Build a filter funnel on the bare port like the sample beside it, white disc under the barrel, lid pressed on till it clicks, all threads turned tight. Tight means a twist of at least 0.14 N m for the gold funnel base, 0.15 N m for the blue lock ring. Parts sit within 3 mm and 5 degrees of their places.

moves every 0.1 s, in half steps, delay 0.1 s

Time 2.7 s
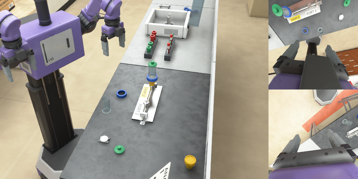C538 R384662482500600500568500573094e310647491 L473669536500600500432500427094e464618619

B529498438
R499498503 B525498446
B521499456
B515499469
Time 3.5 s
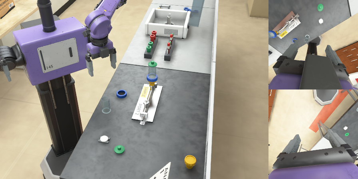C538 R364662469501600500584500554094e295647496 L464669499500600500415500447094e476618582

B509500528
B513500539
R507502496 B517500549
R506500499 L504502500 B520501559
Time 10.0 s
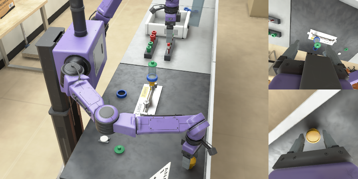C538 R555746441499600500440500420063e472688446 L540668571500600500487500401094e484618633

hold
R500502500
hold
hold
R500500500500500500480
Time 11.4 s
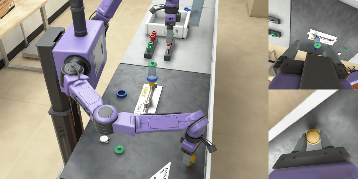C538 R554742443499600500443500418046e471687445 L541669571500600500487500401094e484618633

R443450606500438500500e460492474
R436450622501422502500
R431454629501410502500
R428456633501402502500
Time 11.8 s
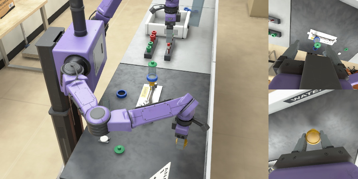C538 R546734459500600499472499404046e465685441 L540668571500600500487500401094e484618633

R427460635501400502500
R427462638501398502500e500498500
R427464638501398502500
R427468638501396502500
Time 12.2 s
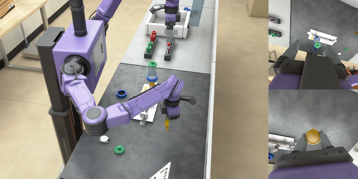C538 R535728480500600499525499403046e462684439 L540668571500600500487500401094e484618633

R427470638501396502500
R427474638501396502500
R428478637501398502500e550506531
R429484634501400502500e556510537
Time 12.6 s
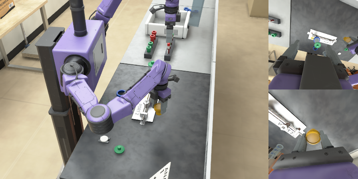C538 R524723501501600499572499431046e466683441 L540668571500600500487500401094e484618633

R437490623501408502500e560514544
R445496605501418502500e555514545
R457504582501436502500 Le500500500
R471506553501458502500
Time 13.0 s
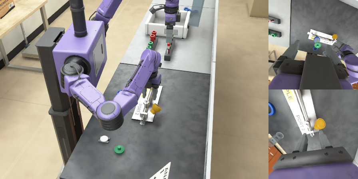C538 R514722520500600499596500473042e475685447 L540669571500600500487500401094e484619633

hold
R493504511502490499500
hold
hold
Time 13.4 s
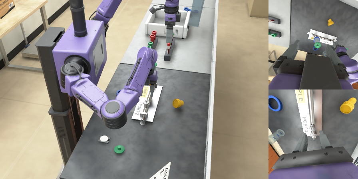C538 R511723525500600499599500487042e478686450 L540668571500600500487500401094e484618633

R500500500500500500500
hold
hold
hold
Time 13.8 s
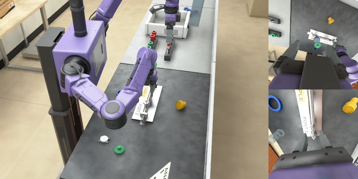C538 R511723525500600500599500487042e478686450 L540668571500600500487500401094e484618633

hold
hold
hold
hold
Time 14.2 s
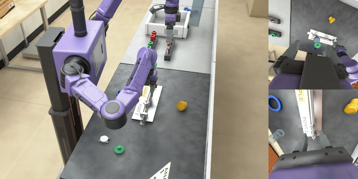C538 R511723525500600500599500487042e478686450 L540668571500600500487500401094e484618633

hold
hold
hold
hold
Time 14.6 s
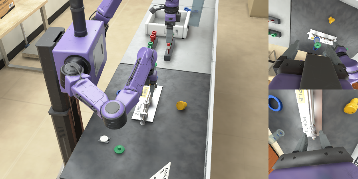C538 R511723525500600500599500487042e478686450 L540668571500600500487500401094e484618633

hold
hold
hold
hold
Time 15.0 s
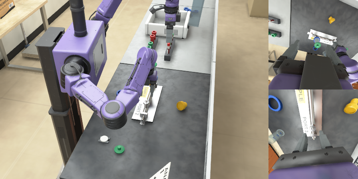C538 R511723525500600500599500487042e478686450 L540668571500600500487500401094e484618633

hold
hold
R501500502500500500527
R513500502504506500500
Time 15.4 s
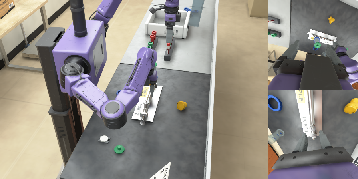C538 R511723525500600500599500487042e478686450 L540668571500600500487500401094e484618633

R529502507508512498500
R561504511516524496500
R592508517522536494500
R624516520527544491500e517544525
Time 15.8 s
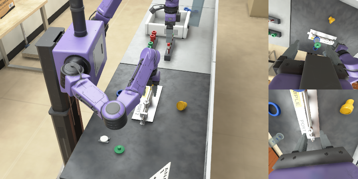C538 R517723526502600504598499480060e478687451 L540668571500600500487500401094e484618633

R644522522531550489500e521550534
R651530523533552486500e520560539
R648534522531552482500
R630536518530552481500
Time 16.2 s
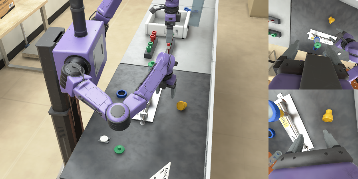C538 R538726530509598519589500455069e482694456 L541668571500600500487500401094e484618633

R610536516528550480500
R579530510521542481500e496540514
R554524506516530484500
R530514504510518490500
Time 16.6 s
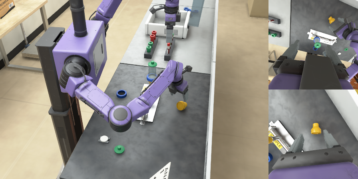C538 R555732532524593528575500434069e483701460 L540669571500600500487500401094e484618633

hold
hold
hold
hold
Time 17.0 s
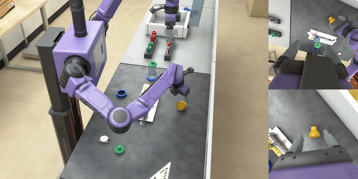C538 R558733532529591529571500430069e482704460 L540668571500600500487500401094e484618633

R501508502499506498500
R501520502499510498500
R501540502500512500500
R500554500500510500500e489524501
R500562500e486530503
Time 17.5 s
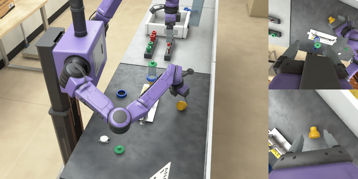C538 R558736532531591528568499427069e482704460 L540668571500600500487500401094e484618633

R500562500e487530505
R500554500
R500544500
R500532500
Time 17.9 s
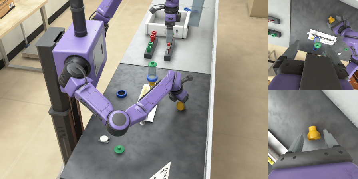C538 R558745532531591527567500425069e480709461 L540668571500600500487500401094e484618633

R500520500
R498512501
hold
hold
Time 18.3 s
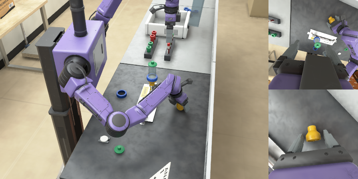C538 R558749532531591527567500425069e479710461 L540668571500600500487500401094e484618633

hold
R500500500500500500474
hold
hold
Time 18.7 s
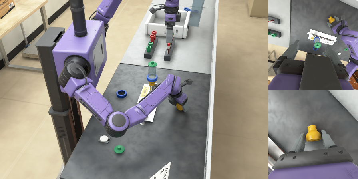C538 R558750532531591527567499425046e479710461 L540668571500600500487500401094e484618633

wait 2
R500494500500500500496
R499488498
R496476498496498505500
R493468492488494511500
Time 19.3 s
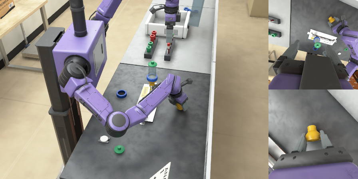C538 R558749532531591527567500425046e479710461 L540668571500600500487500401094e484618633

R484466484475484525500e538462522
R474468474462476538500e550448536
R461476460449470547500e557436544
R454482448439466551500e557428548
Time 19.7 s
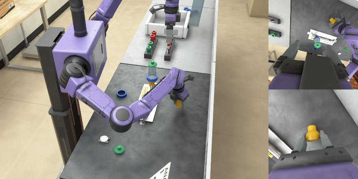C538 R555744529517597517572499431046e484705463 L540668571500600500487500401094e484618633

R452490440433464552500e554428555
R453494437429462549500
R459500440425460547500
R466502444422462542500e546412577
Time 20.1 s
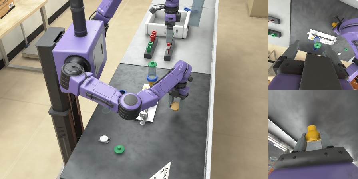C538 R547743521489598482585500447046e492694471 L540668571500600500487500401094e484618633

R473502449426464535500e541408580
R478500453433470529500e528418578
R483502461449478520500e520448560
R489508472466486513500e511474540 Le502492503
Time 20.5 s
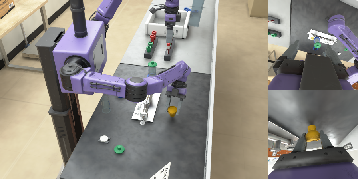C538 R543744514479580444593500464046e499681483 L541669571500600500487500401094e484619633

R493512483
R496514493
R499512498
hold
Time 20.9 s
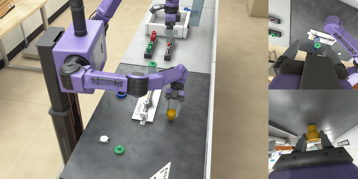C538 R542746511479573435595500469046e500678488 L540668571500600500487500401094e484618634

R500506500
hold
hold
hold
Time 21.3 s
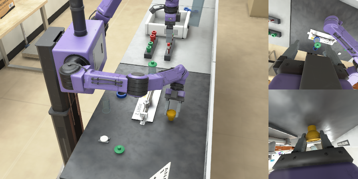C538 R542746511479573435595499469046e500679488 L540668571500600500487500401094e484618634

R500502500500500500523
hold
hold
hold
R498500501502500499500
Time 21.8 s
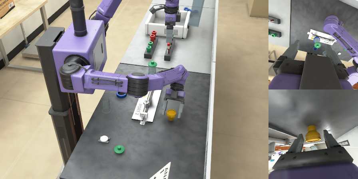C538 R542747511479573435595500469069e500679488 L541669571500600500487500401094e484618634

R498500501510500497500
R499502503519500494500
R500502504535500489500
R501502506551500485500
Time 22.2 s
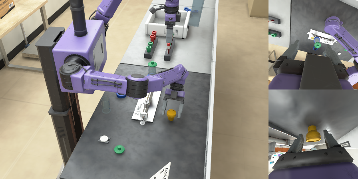C538 R542747511480577439595500469069e500680486 L540668571500600500487500401094e484618634

R501502506563500481500e455542392
R503500505568500478500
R503500505570500477500
R505496504567500476500e429552402
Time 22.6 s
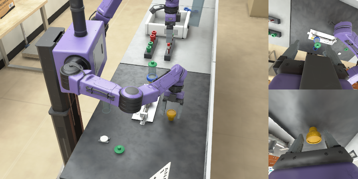C538 R542747512489594467595500469069e494685471 L540669571500600500487500401094e484618633

R505496504555500480500
R504496502542500485500
hold
R501500502513500495500
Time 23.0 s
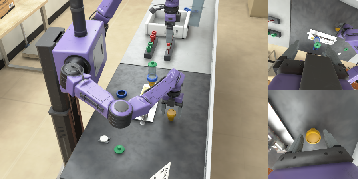C538 R542747513499600496595500469069e484692457 L540668571500600500487500401094e484618633

hold
hold
hold
hold
R500498500501500502474
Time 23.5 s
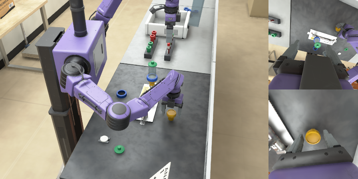C538 R542747513501600499595499469069e481693455 L540668571500600500487500401094e484618633

hold
hold
hold
R498494501500504500500
R498482501500510500495
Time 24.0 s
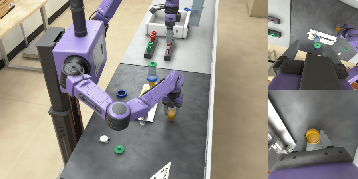C538 R543747513500600500595500469046e482693455 L540668571500600500487500401094e484618633

R489462504500508500500
R472438511500498500500e496470489
R446420522500486500500e490466483
R418410535500474500500e485460478
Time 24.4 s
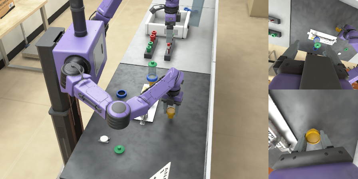C538 R541742514500600500594500466046e481690454 L541669571500600500487500401094e484618633

R397408542498468501500e486454480
R386414546498464501500e489452485
R388432545498464501500e491458489
R399454541499464503500e494472494
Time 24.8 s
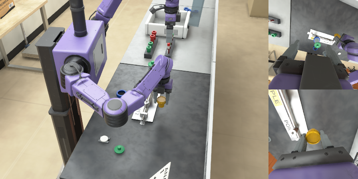C538 R527728519501600500598499480046e479684451 L540668571500600500487500401094e484618633

R418476533499466503500
R441494522499472503500
R462504514501480502500
hold
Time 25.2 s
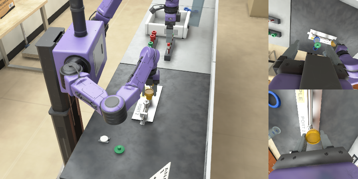C538 R514722525501600499600499499046e478680450 L540668571500600500487500401094e484619633

hold
hold
hold
R500504500
R500508500
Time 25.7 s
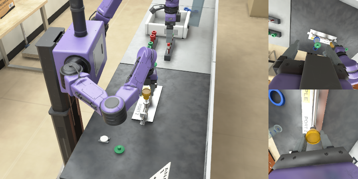C538 R511723526500600500600500503046e478681450 L540668571500600500487500401094e484619633

R500512500
R500514500
R500514500
R500514500
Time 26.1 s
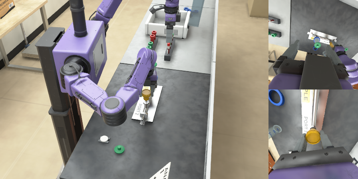C538 R511725526500600500600500503046e478682450 L540668571500600500487500401094e484619633

R500514500
R500514500
R500512500
R500508500
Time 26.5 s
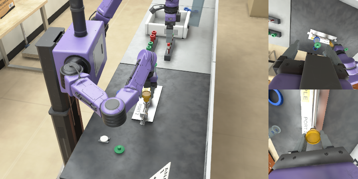C538 R511727526500600500600500503046e478683450 L540668571500600500487500401094e484619633

hold
hold
hold
R501502502500532500500
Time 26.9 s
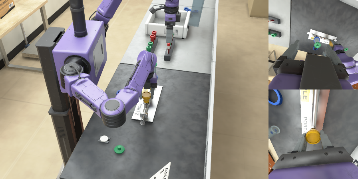C538 R511728526500600500600500503046e478683450 L540668571500600500487500401094e484619633

R501502502500568500500e500486500
R501502502500606500500
R501502502500630500500
R501502502500644500500e497462499
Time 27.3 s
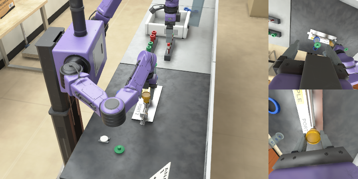C538 R511728526500600500597500476046e478681450 L540668571500600500487500401094e484618633

R501502502498650501500 Le498506497
R501502502498652501500e499460503
R500502500498652501500
R502502499498654501500e499466503
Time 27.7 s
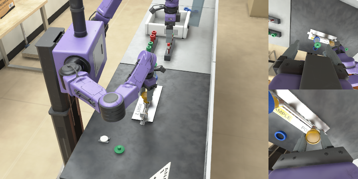C538 R511728526500600500551500414046e477675449 L540668571500600500487500401094e484619633

R502502499498654501500
R502502499498654501500
R502502499497654499500e497458506
R502502499498654501500
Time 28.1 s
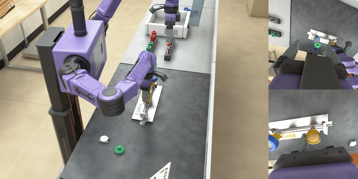C538 R511728526500600500471500404046e477669450 L540668571500600500487500401094e484618633

R502502499498654501500e495460507
R501502497498654501500
R501500497498654501500e496460509
R501500497498654501500
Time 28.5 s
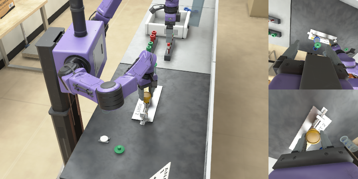C538 R511728526500600501410500456046e476662451 L540668571500600500487500401094e484618633

R501500497498654501500e495458512
R501500497498654501500
R501500497498654501500e493454516
R498500497500654500500
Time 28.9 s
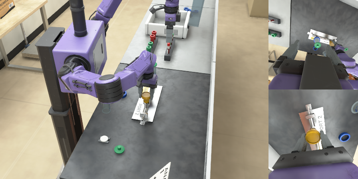C538 R511728527500600501407500537046e475656452 L540668571500600500487500401094e484618633

R498500497500654500500e490454519
R499500498500654500500
R499500498500654500500e490450524
R499500498500654500500
